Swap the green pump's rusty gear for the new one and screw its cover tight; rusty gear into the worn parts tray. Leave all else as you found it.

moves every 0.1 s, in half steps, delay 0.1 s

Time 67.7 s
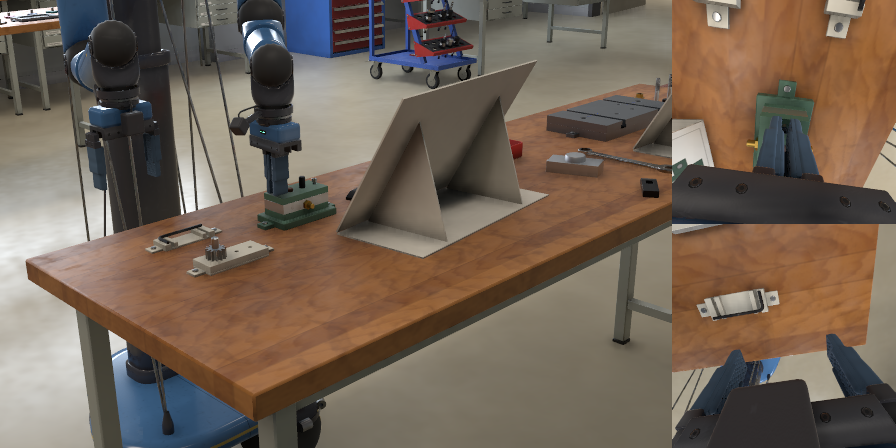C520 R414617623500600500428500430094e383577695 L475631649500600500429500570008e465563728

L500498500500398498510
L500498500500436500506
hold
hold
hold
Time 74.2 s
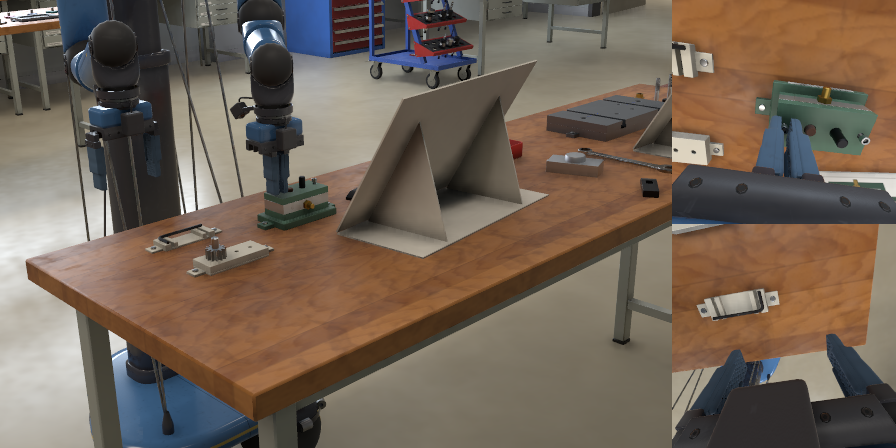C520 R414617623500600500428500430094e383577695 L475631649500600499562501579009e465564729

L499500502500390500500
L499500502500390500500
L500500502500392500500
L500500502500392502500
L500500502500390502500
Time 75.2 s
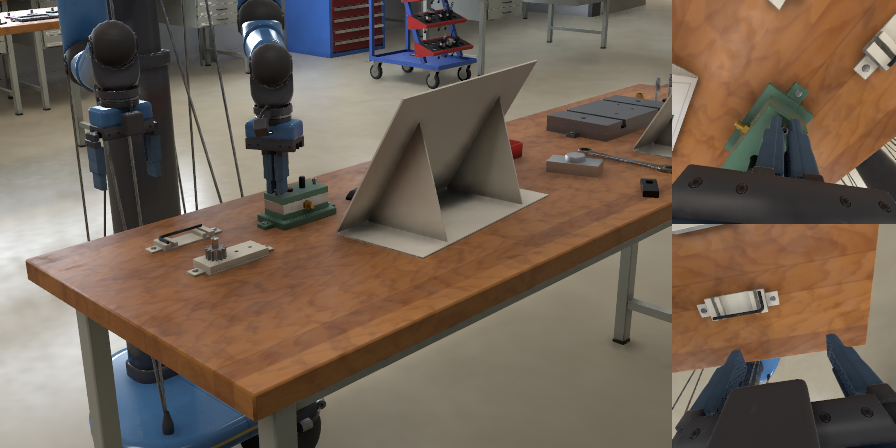C520 R414617623500600500428500430094e383577695 L475631649500600499401501517009e464564729

hold
L500502502500498500500
L500500500500508500500
L500498498500546500500
L500498498498588500500
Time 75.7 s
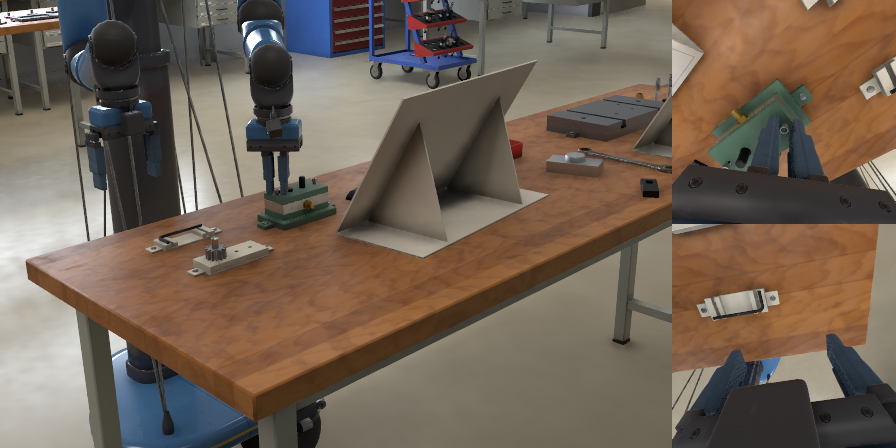C520 R414617623500600500428500430094e383577695 L475631650501600500401500515015e464563728

L500500500498606500500
L500500500500610500500
L500498500500610500500
L500498500500610500500
L500500500500610500500
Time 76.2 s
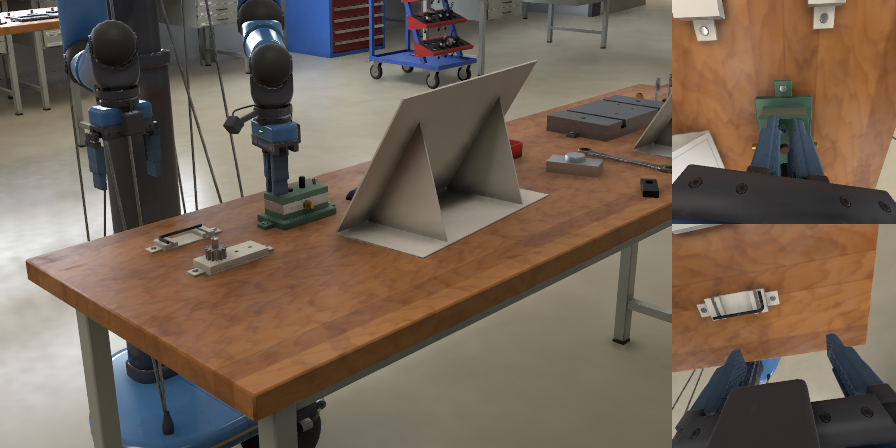C520 R414617623500600500428500430094e383577695 L475631650500600499469501595015e464564729

L500500500500610500500
L500498500500610500500
L500498500500610500500
L498500500500608500500
L498500500500608500500
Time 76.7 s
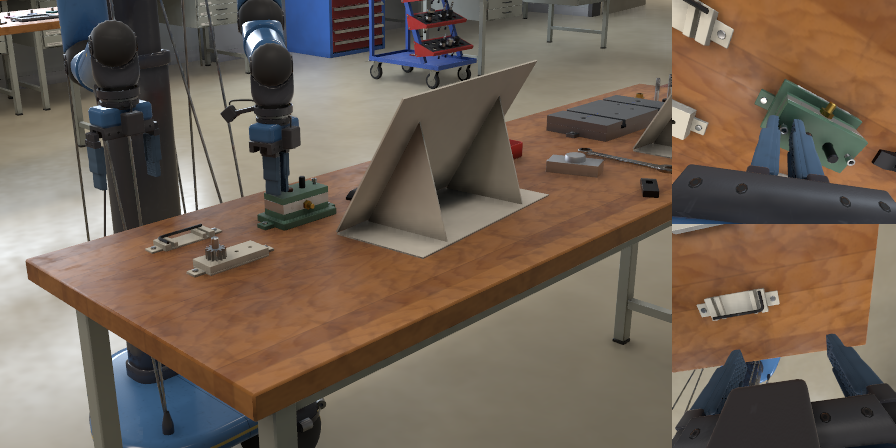C520 R414617623500600500428500430094e383577695 L475631649500600499566500575015e465564729

L500500500500610500500
L500500500500610500500
L500498500500610500500
L500498502500610500500
L500500502500610500500
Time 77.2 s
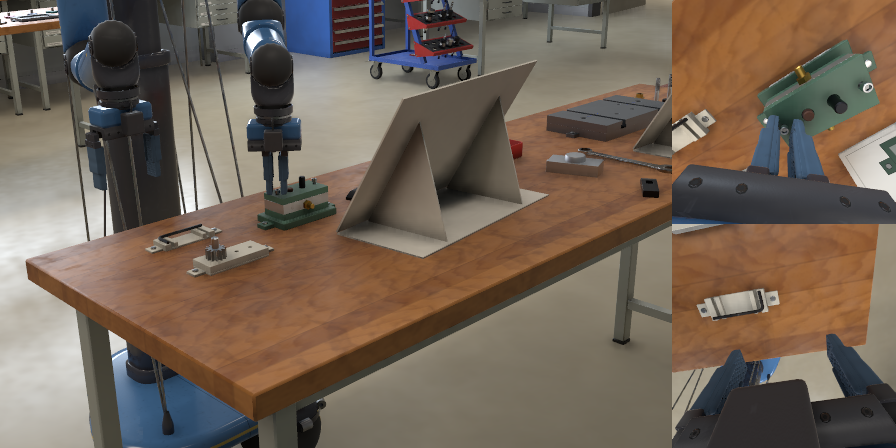C520 R414617623500600500428500430094e383577695 L475631649500600500600500490015e465564728

L500500500500610500500
L500500500500610500500
L500500500500608500500
L500500500500608500500
L500498500500610500500
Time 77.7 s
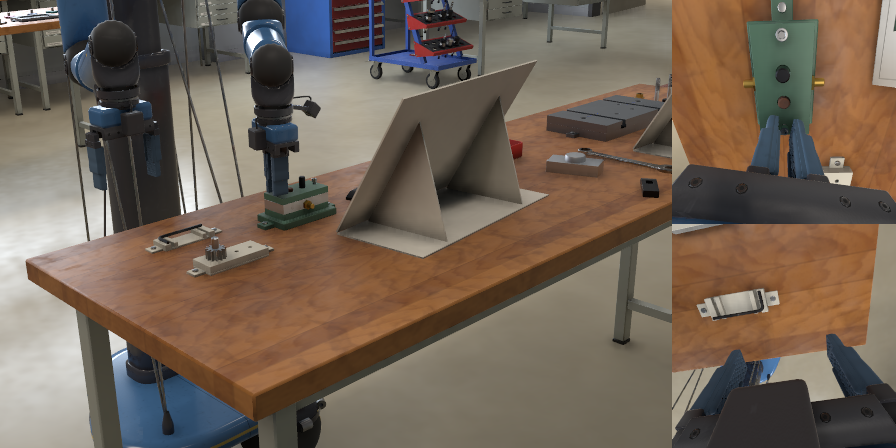C520 R414617623500600500428500430094e383577695 L475631649500600500542500409015e465563728

L499500502500610500500
L498500500500610500500
L500500500500610500500
L502498500498610500485
L500500502498610500500
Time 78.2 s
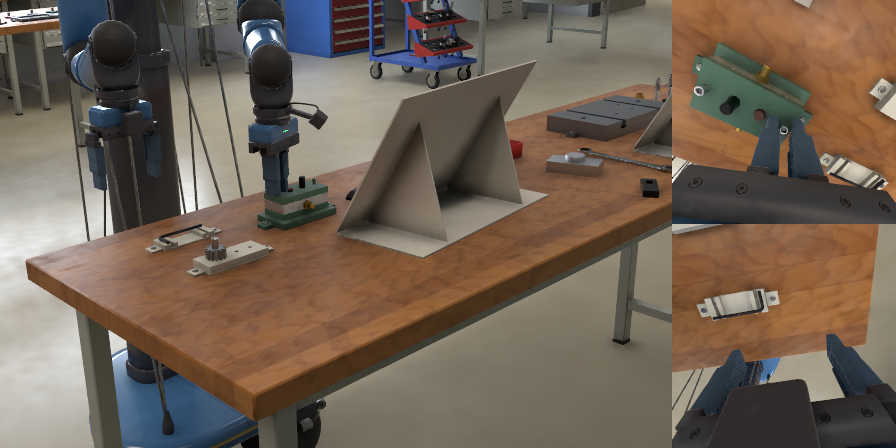C520 R414617623500600500428500430094e383577695 L475631649500600501442501418015e464563728

L500500502500602500500
L500498500500562500500
L500498500500522500500
hold
hold
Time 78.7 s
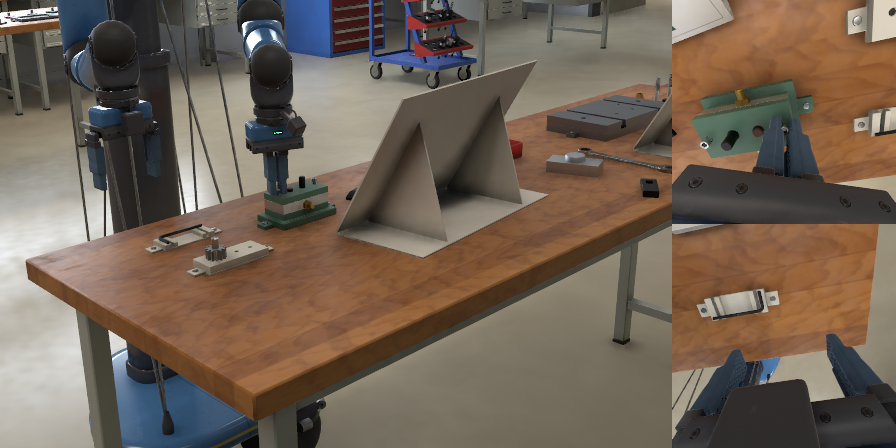C520 R414617623500600500428500430094e383577695 L475631650500600500406500465009e464564728

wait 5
L500496500
hold
hold
L500496500500454500500
L500496500500406500500
L500496500500392500500
L500496500500392500500
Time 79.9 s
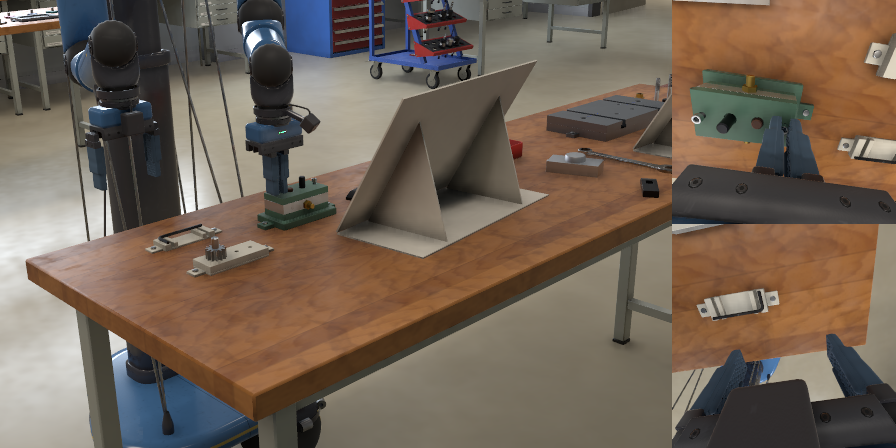C520 R414617623500600500428500430094e383577695 L475631650500600500439500421009e465563728

L500496500500390500500
L500496500502390500500
L500496502502392500500
L500496502500390500500
L500496502500390500500
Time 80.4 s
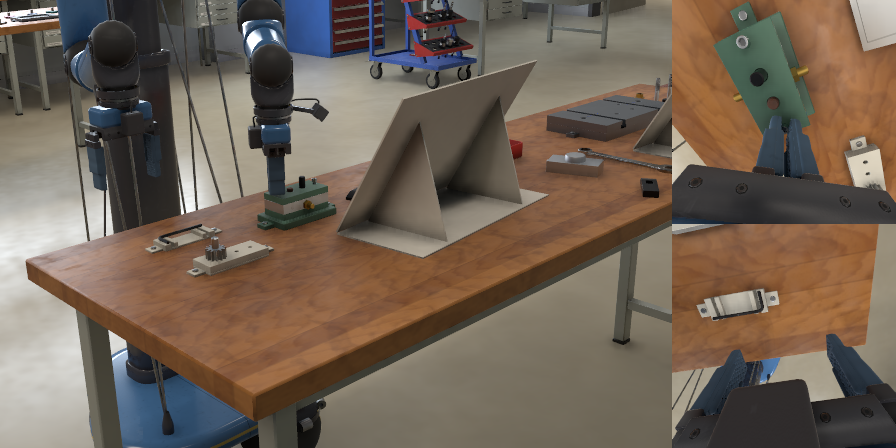C520 R414617623500600500428500430094e383577695 L475631649499600500528500404009e465563728

L500496502502390500500
L500496502502390500500
L500496502502390500500
L500496502500390500500
L499496502500392500500
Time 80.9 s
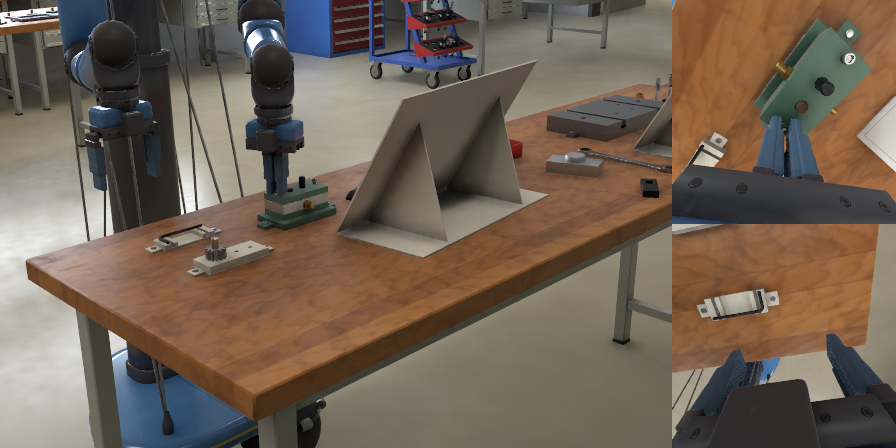C520 R414617623500600500428500430094e383577695 L475631649499600500599501486009e465563728

L499496502502390500500
L499496502502390500500
L499496502500390500500
L499496502500392500500
L499496502500392500500
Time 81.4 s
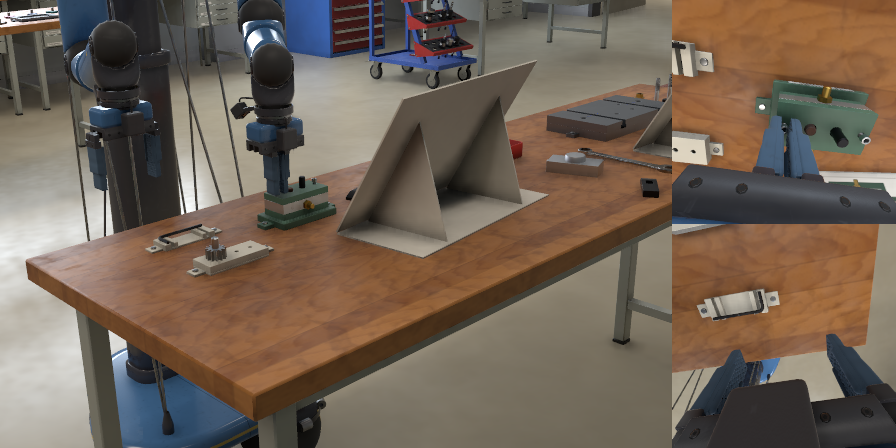C520 R414617623500600500428500430094e383577695 L475631649500600499570501572009e465564728

L499496502500390500500
L499496502500390500500
L499496502500390500500
L498496500500390500500
L498496500500390500500
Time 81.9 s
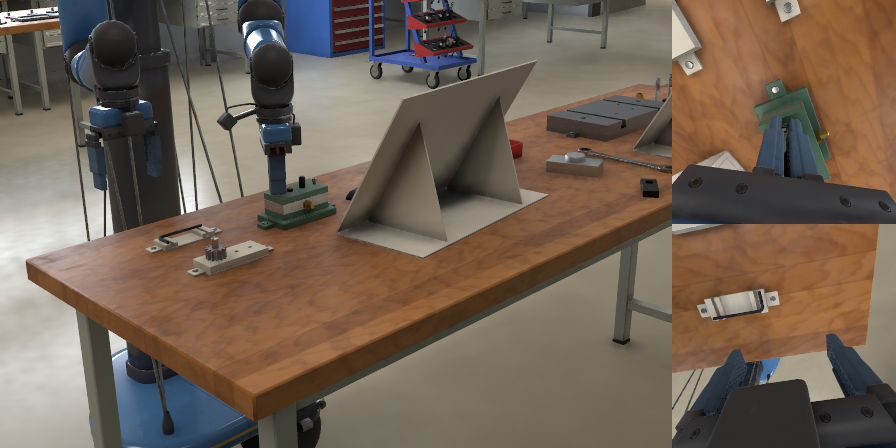C520 R414617623500600500428500430094e383577695 L475631649500600500463501593009e464564729

L498496500500392500500
L498496500500392500500
L498496500500390500500
L498496500500396500510
L498496500500436500506
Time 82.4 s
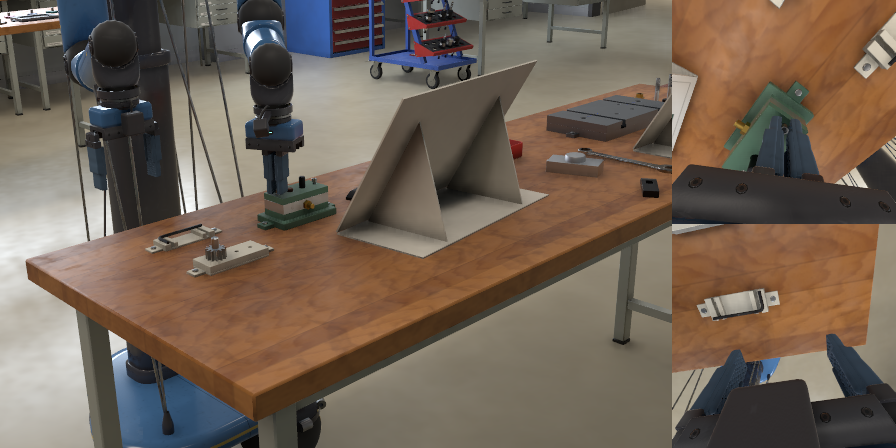C520 R414617623500600500428500430094e383577695 L475631650501600500401501517009e464564729

L500496500500478500500
hold
hold
hold
L500502500500508500500
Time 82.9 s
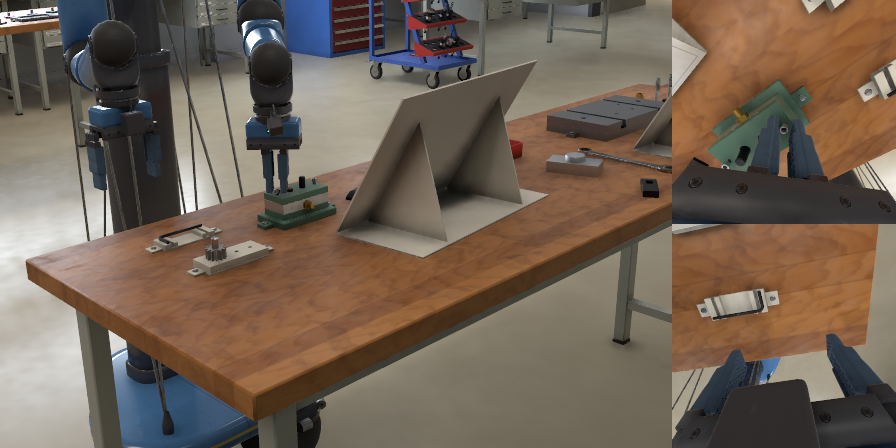C520 R414617623500600500428500430094e383577695 L475631649501600500400501507015e464563728

L500502500500546500500
L500500500500588500500
L499498502500606500500
L499498502500610500500
L500500500500610500500
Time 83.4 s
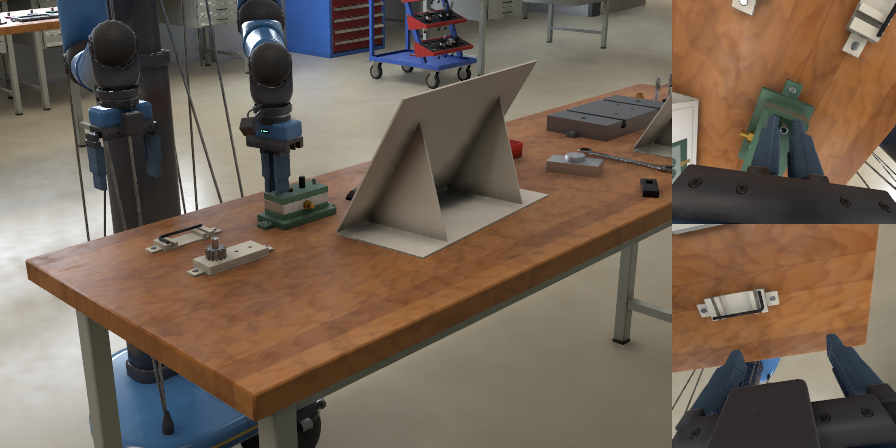C520 R414617623500600500428500430094e383577695 L475631650501600500433501574015e464564729

L500500500500610500500
L500500500500610502500
L500500500500610502500
L500498500500610500500
L500498500500608500500
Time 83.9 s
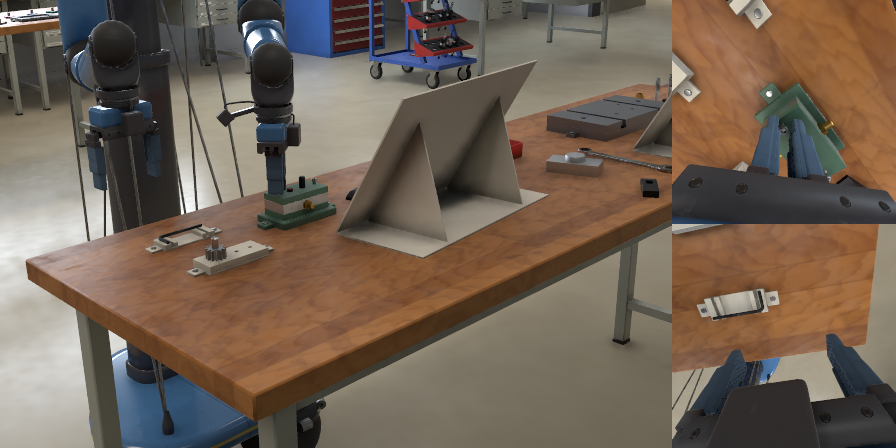C520 R414617623500600500428500430094e383577695 L475631649500600500521500598015e465564728

L500500500500610500500
L500500500500610500500
L500500500500610500500
L500498500500610500500
L500498500500608500500
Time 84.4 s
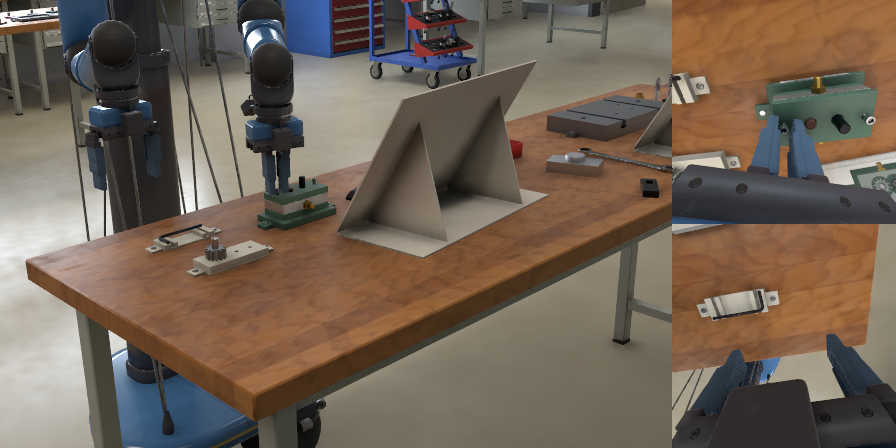C520 R414617623500600500428500430094e383577695 L475631649500600500595500531015e465563728

L499500502500608500500
L499500502500610500500
L500500500500610500500
L500498500500610500500
L500500500500610500500
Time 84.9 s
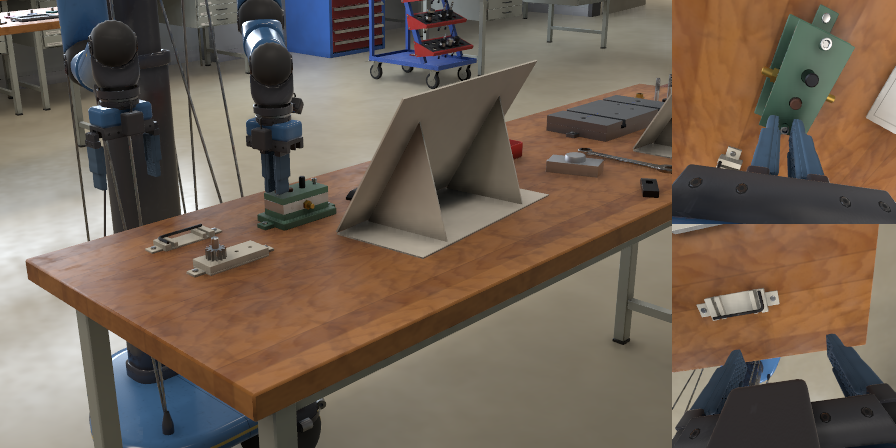C520 R414617623500600500428500430094e383577695 L475631649500600500568500426015e465563728

L500500500500610500500
L500500500500610500500
L500498502500608500500
L500498502500608502500
L500500500500610502500
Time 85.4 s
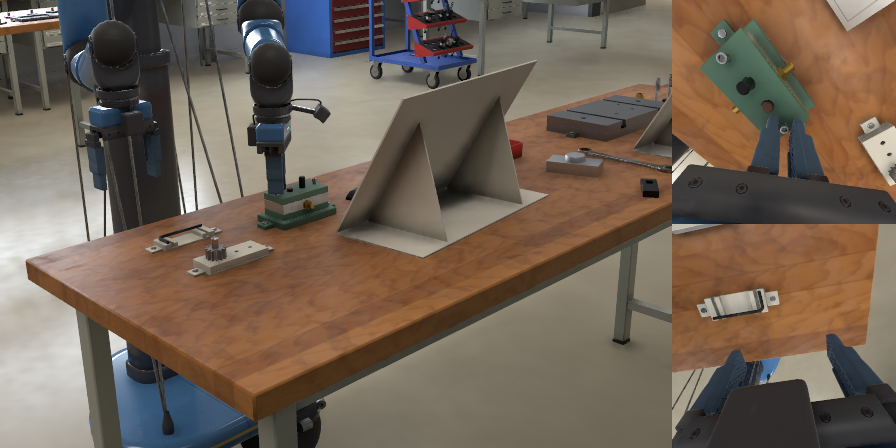C520 R414617623500600500428500430094e383577695 L475631650500600501481501402015e464563728

L500500500498610500485
L500500500498610500500
L500500500500602500500
L500498500500562500500
L500498500500522500500
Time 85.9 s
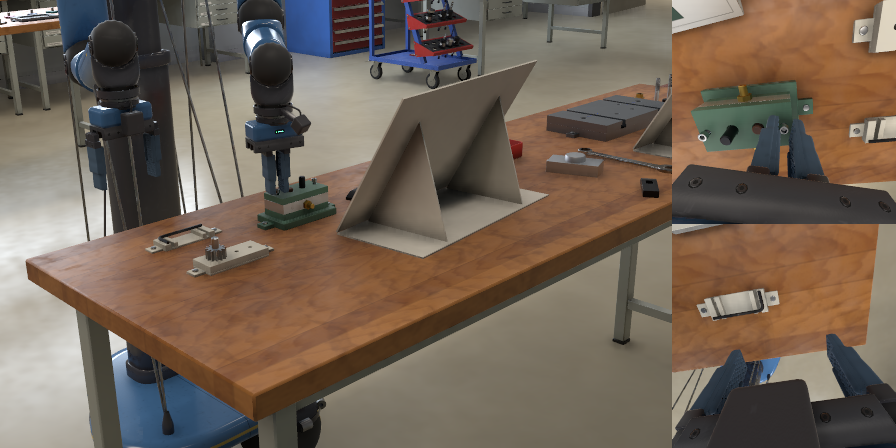C520 R414617623500600500428500430094e383577695 L475631649500600500407500463009e465563728

hold
hold
hold
hold
L500498500500454500500
L500498500500408500500
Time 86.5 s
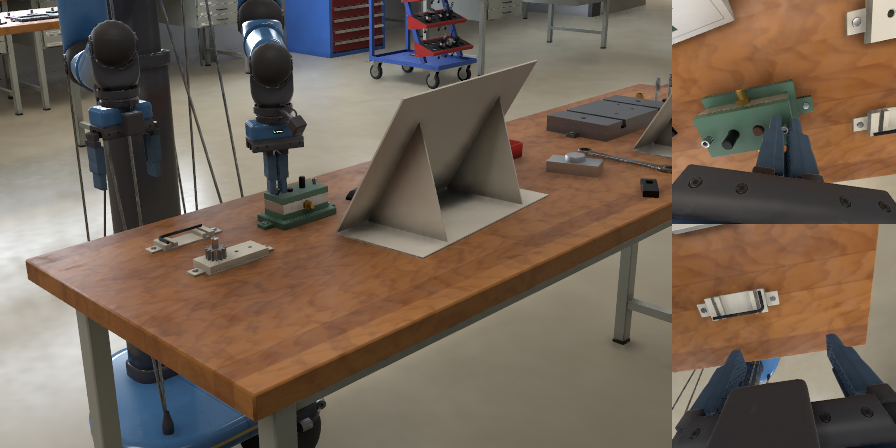C520 R414617623500600500428500430094e383577695 L475631649500600500412500452009e465563728

L500498500500392500500
L500498500500392500500
L500498500500390500500
L500498502500390500500
L500498502500390500500
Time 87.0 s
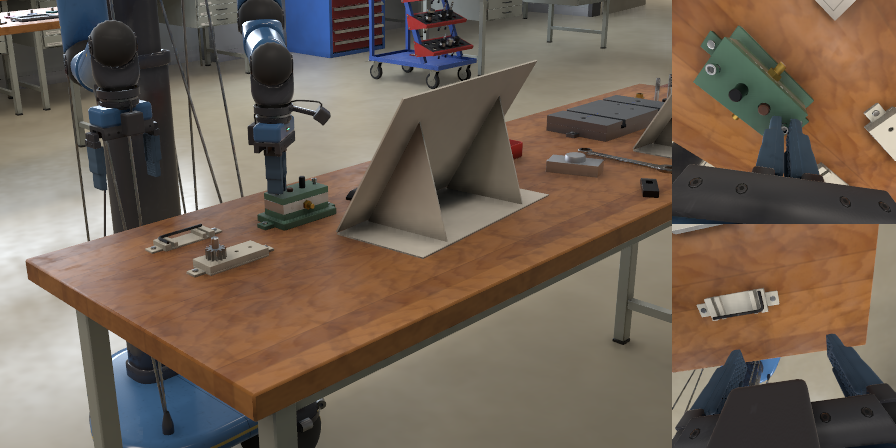C520 R414617623500600500428500430094e383577695 L475631649500600500497500400009e465563728

L500498502502390500500
L500498502502390500500
L500498502502390500500
L500498502500390500500
L499498502500392500500
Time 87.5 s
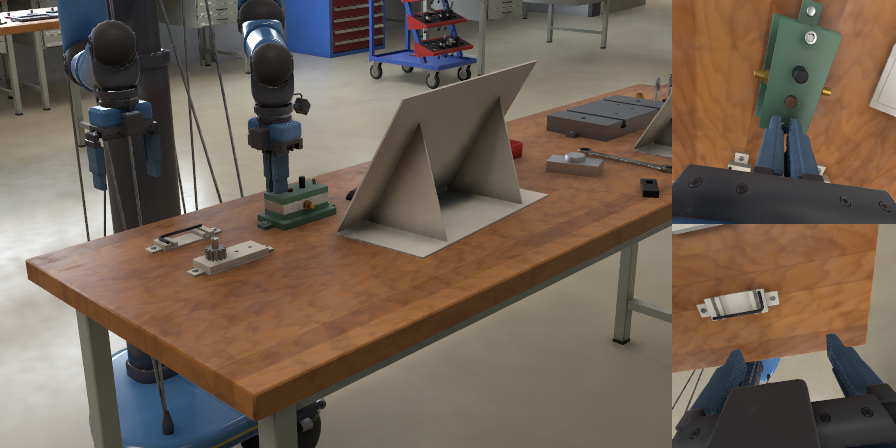C520 R414617623500600500428500430094e383577695 L475631649499600500579500439009e465563728

L499496502502392500500
L499496502502390500500
L499496502500390500500
L499496502500390500500
L499496502500390500500
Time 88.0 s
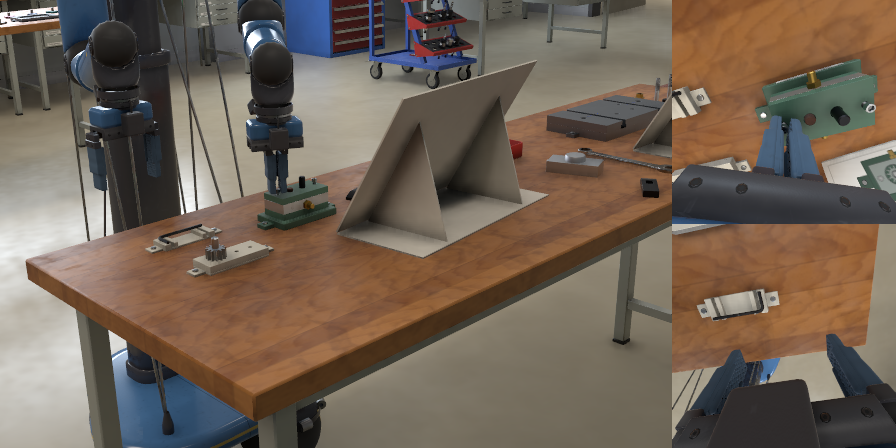C520 R414617623500600500428500430094e383577695 L475631649500600499589500546009e465564729

L499496502500390500500
L500498500500392500500
L500500500500392502500
L500498500500390502500
L500498500500390500500
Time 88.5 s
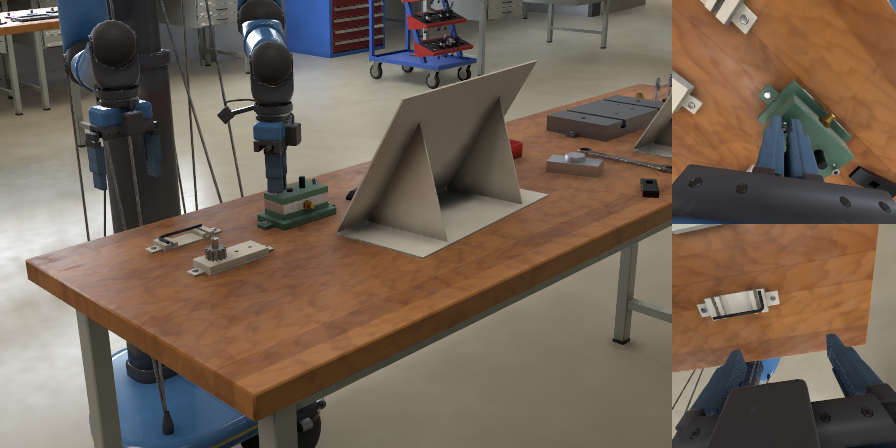C520 R414617623500600500428500430094e383577695 L475630649500600500515501599009e465564729

L498500500500390500500
L499500502500398500500
L500498502500436500500
L500498500
hold
